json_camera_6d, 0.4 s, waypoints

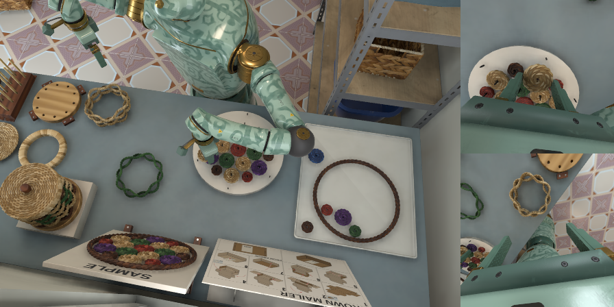R -447 -334 1091, 1 41 91, -60 -73 33, 110. L -81 -2 1156, 1 41 91, -44 -82 37, 57. Base. Camera 1140, -1 -40 -92
{"right": {"position": [-0.447, -0.334, 1.091], "rotation": [-0.798, 0.555, -0.235, -0.602, -0.726, 0.331], "gripper": 0.110}, "left": {"position": [-0.081, -0.002, 1.156], "rotation": [-0.896, 0.409, -0.171, -0.443, -0.816, 0.372], "gripper": 0.057}, "base": [0.000, 0.000, 0.000]}

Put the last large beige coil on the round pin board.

{"right": {"position": [-0.446, -0.334, 1.091], "rotation": [-0.798, 0.554, -0.237, -0.602, -0.726, 0.331], "gripper": 0.110}, "left": {"position": [-0.081, -0.003, 1.157], "rotation": [-0.897, 0.408, -0.172, -0.443, -0.816, 0.372], "gripper": 0.049}, "base": [-0.053, 0.031, 0.100]}
